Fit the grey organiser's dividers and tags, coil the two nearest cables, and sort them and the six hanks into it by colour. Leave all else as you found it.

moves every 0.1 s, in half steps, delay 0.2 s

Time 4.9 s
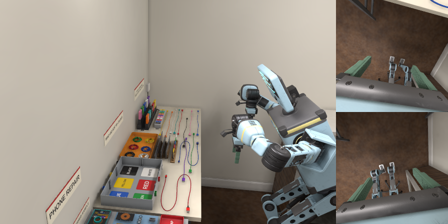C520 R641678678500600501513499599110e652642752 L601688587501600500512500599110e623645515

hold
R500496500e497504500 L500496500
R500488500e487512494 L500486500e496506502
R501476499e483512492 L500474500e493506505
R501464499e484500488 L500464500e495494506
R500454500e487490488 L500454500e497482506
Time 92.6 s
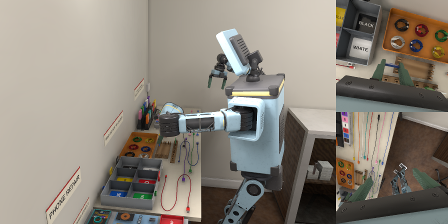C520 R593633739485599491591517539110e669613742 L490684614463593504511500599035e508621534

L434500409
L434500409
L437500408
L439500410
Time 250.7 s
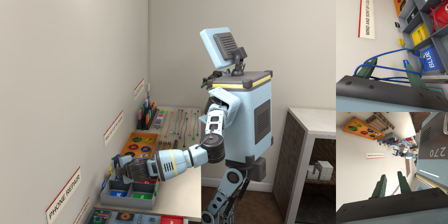C520 R569627722448519417585508449031e674620761 L445672527443542570524591465078e548629504

L499558504486498485500
L502556504482500484500
L503554506472500477500e472468504
L507554507462500471500e462452506
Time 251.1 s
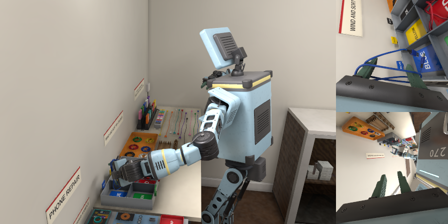C520 R569627722448519417585508449031e674620761 L443684529447554566534584458078e542626505

L509550505456500465500e451442512
L509550502454500461500e440448522
L508550500453500460500
L508554497451498461500
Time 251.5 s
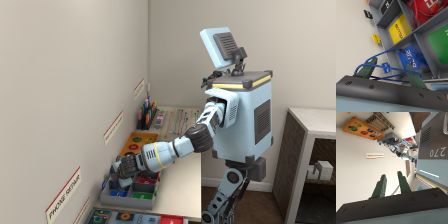C520 R569627722448519417585508449031e674620761 L444695530463580547550560438078e532616508

L510552492457498467500
L509548490466500472500
L507542493473500479500
L504536496481500485500
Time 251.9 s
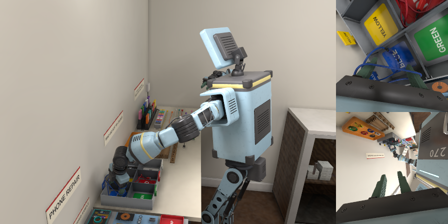C520 R569627722448519417585508449031e674620761 L446706529486598517561522424079e519614515

L503520497490500491500
L501506499
hold
hold
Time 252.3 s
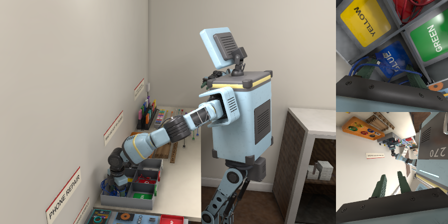C520 R569627722448519417585508449031e674620761 L447712528496600506563507422079e514617518

hold
hold
hold
hold
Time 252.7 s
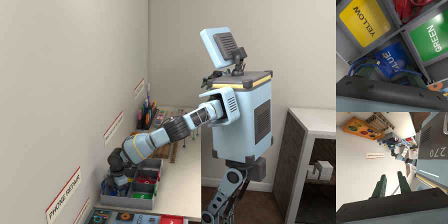C520 R569627722448519417585508449031e674620761 L447712528496600506563507422079e514617518

hold
L499500501499476499490
L499502504500450497490
L499502504501436496490
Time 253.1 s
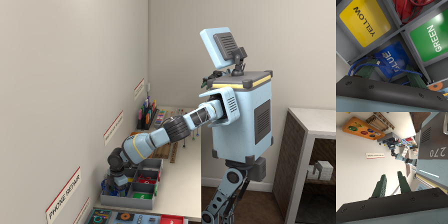C520 R569627722448519417585508449031e674620761 L447712528496600506564507423079e514617518

L499500501501430496483
L500500500503428497500
L500500500503426497500
L500500500503426497500
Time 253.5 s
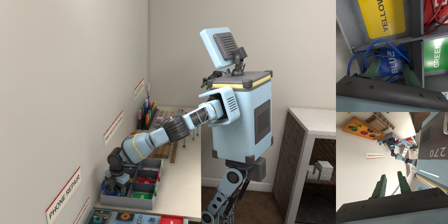C520 R569627722448519417585508449031e674620761 L446712529497600504592505462052e514617519

L500500500503428497497
L500500500503428497496
L500500500503428497500
L500500500503428497500
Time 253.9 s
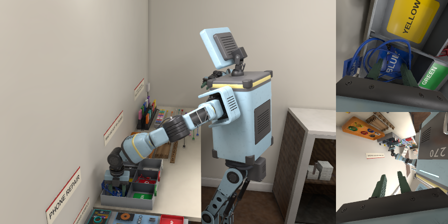C520 R569627722448519417585508449031e674620761 L447712529496600504599503516048e513616519

L500500500503432497490
L500500500501456499490
L500500500500484500490
hold
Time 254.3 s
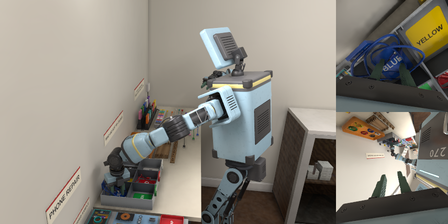C520 R569627722448519417585508449031e674620761 L447712529496600504579500561038e513616519

hold
hold
L500496500
L500478500500506500500
L500456500500512500500e519492485
